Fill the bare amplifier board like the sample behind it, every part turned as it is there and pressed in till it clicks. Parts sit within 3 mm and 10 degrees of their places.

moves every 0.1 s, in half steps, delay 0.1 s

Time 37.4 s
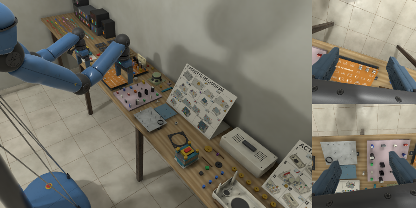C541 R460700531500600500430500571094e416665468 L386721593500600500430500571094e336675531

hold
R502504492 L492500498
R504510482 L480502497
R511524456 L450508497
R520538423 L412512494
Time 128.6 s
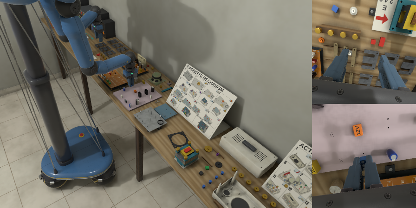C541 R462759599500600501419501442011e408689540 L391726703500600500443500582060e350687638

R450490501
R424498502
R410500504
R404500501
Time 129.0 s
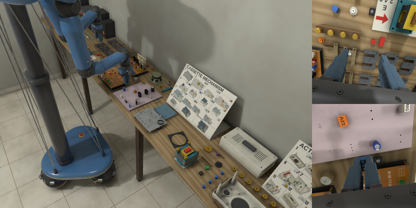C541 R452757599501600500419500442011e403690536 L391726703500600500443500582060e350687638

R408500502
R416502502
R442508502
R468514501
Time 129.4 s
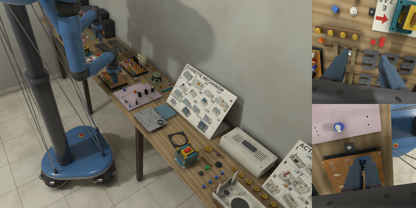C541 R432757600501600500419501442011e398690528 L391726703500600500443500582060e350687638

R488518502
R496518500
R500510500
hold
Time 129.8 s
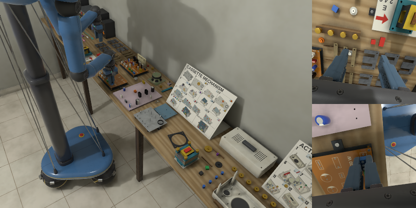C541 R427761600500600500419500442011e398690527 L391726703500600500443500582060e350687638

hold
hold
R500504500
R502510502
R502510502
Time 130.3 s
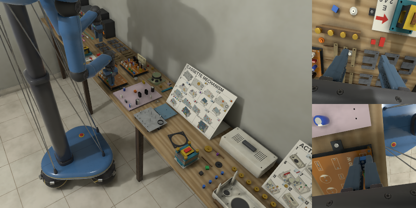C541 R427762600500600500419500442011e398690527 L391726703500600500443500582060e350687638

R500510500
R500510498
R500516498
R500520498
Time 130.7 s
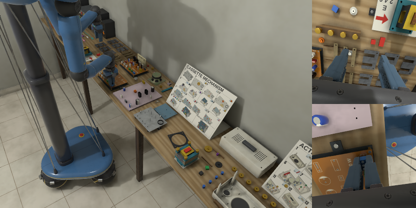C541 R428763600500600501419501442011e398690527 L391726703500600500443500582060e350687638

R498526498
hold
hold
hold
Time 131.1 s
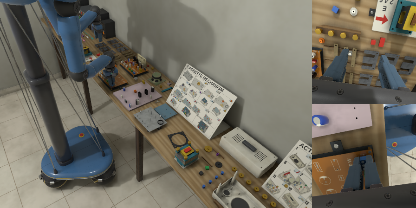C541 R428763600501600501419501442011e398690527 L391726702500600500443500582060e350687638

R498516498
R498508498
R500492500
R500484500
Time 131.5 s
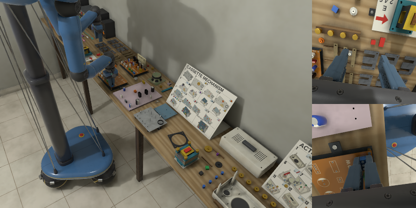C541 R428765600500600500419500442011e398690527 L391726703500600500443500582060e350688638

hold
hold
hold
hold
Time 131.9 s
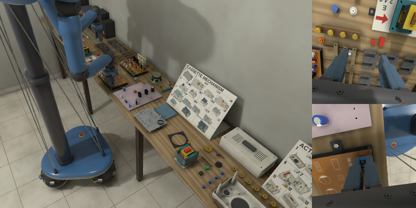C541 R427762600500600500419500442011e398690527 L391726703500600500443500582060e350687638

hold
hold
hold
R500502498
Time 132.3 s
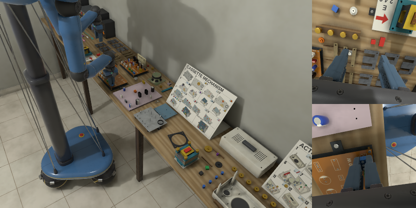C541 R428763600500600500419500442011e398690527 L391726703500600500443500582060e350687638

R500506500
R500508500
R500510500
R500510500
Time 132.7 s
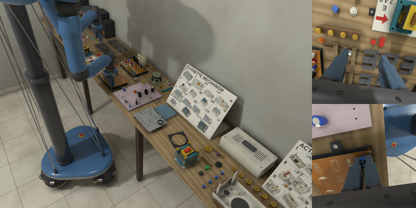C541 R428764600500600500419500442011e398690527 L391726703500600500443500582060e350687638

R500508500
R500510498
R500514498
hold
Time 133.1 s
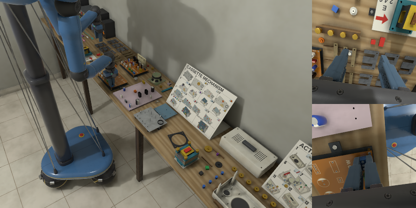C541 R428765600500600501419501442011e398690527 L391726703500600500443500582060e350687638

hold
R500508498
R500502498498500500510
R500500498498500500508
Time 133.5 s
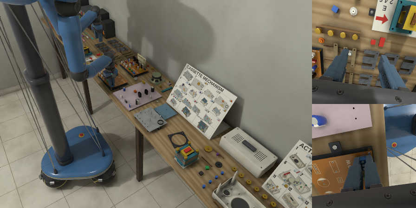C541 R428765600500600501419501442011e398690527 L391726703500600500443500582060e350687638

hold
hold
hold
hold
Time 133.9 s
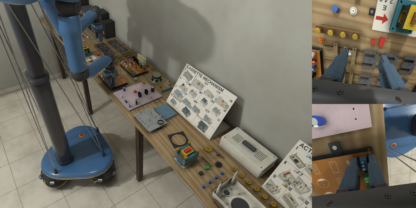C541 R428765600500600500419500442021e398690527 L391726703500600500443500582060e350687638

R500498500
R500490500
R502482500
R510478496
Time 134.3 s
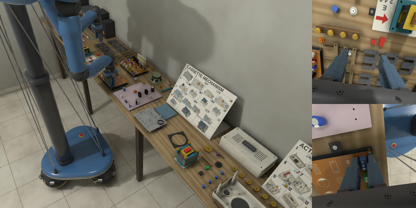C541 R428764600500600500419500442019e398690527 L391726703500600500443500582060e350687638

R526478491500500500512
R563486482
R595496475
R613500469500498500500
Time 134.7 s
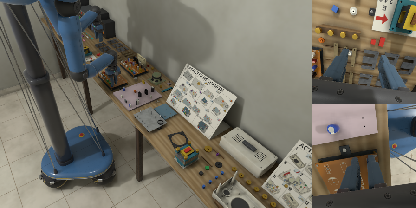C541 R435760598500600500419500442019e398690528 L391726703500600500443500582060e350687638

R617502465
R615500467
R607500471
R575502478
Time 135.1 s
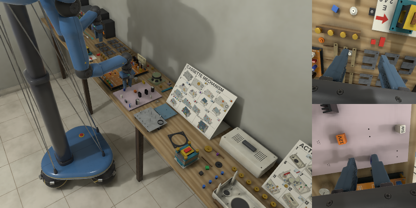C541 R460760591499600500419500441031e404690535 L391726703500600500443500582060e350687638

R540502487
R516504494
R504504498
hold
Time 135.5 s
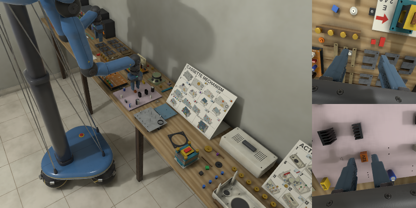C541 R471760587500600500419500441031e409689538 L391726703500600500443500582060e350687638

hold
hold
R500504500
R500512500
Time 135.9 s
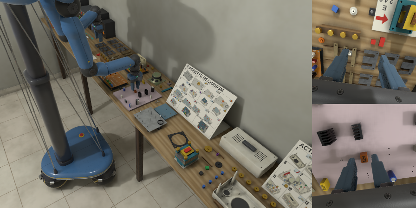C541 R471761587500600500419500441031e409689538 L391726703500600500443500582060e350687638

R500522500
R500528500
R500524500
R500514500
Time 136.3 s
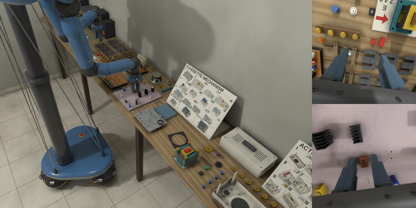C541 R471766587500600500419500441031e410689539 L391726703500600500443500582060e350687638

hold
hold
R500500500500500500469
hold
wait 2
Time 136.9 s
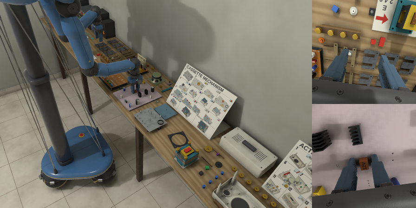C541 R471767587500600500419500441031e410689539 L391726703500600500443500582060e350687638

hold
hold
hold
hold
R500492500
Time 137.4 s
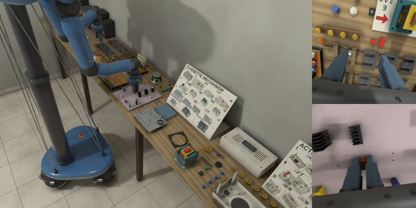C541 R471767587500600500419500441014e410689539 L391726703500600500443500582060e350687638

R500482500
R500466500
R498456502
R490464508
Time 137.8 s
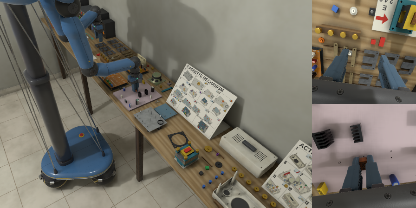C541 R471763587500600500419500441014e409689539 L391726703500600500443500582060e350687638

R478478517
R455490539
R432496560
R418500572
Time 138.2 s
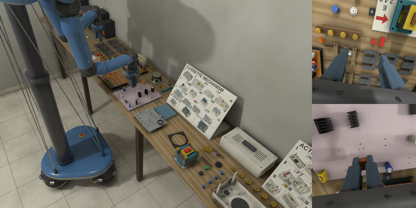C541 R466758592500600500419500441014e407689538 L391726703500600500443500582060e350687638

R414500576
R412500576
R414500576
R416500574
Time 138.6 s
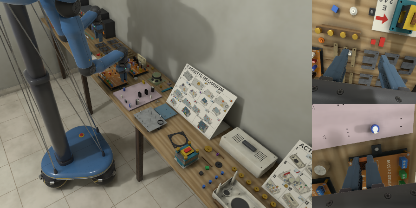C541 R447757608501600499419500441014e406689541 L391726703500600500443500582060e350687638

R424500568
R447506549
R471514527
R488518510
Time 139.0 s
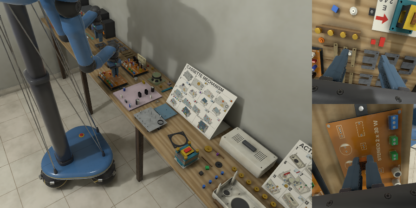C541 R431758622501600499419500441014e405688548 L391726703500600500443500582060e350687638

R498516502
R500510500
hold
hold
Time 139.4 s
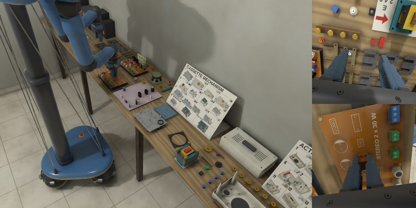C541 R430762624500600500419500441014e405688549 L391726703500600500443500582060e350687638

hold
R500500500
R502506500
R502508500
